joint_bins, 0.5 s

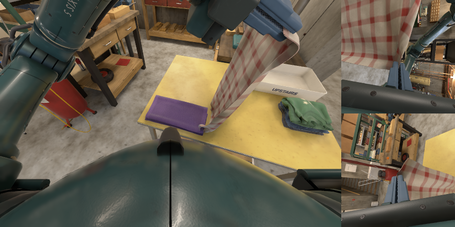R joints 102 63 -61 91 -70 65 44, 543 -265 1329, 66 63 -41, 15 -65 -74, 2. L joints 88 12 -54 117 -91 58 88, 289 -154 1266, -3 -91 -40, -32 -37 87, 3. Torso joints 406. Base. Head 0 54. Camera 102 0 1324, 58 0 -81, 0 -100 0

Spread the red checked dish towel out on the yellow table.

130 139 129 133 127 131 145 0 129 134 131 131 132 132 101 10 128 128 128 128 128 128
